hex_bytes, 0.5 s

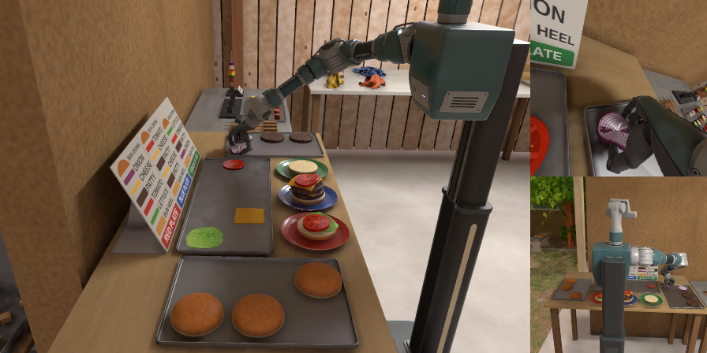R -90 630 1547, 1 100 -1, -75 1 67, 32, tips 15 14 113, 15 78 110, 6 43 67, -10 40 59, -21 40 54. Base. Camera 639, 1 43 90, 100 -2 0

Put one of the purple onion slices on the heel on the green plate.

7FA801830800800800AA97FA7D07F77FA8237FC80080782580180E8157F880E805800800800
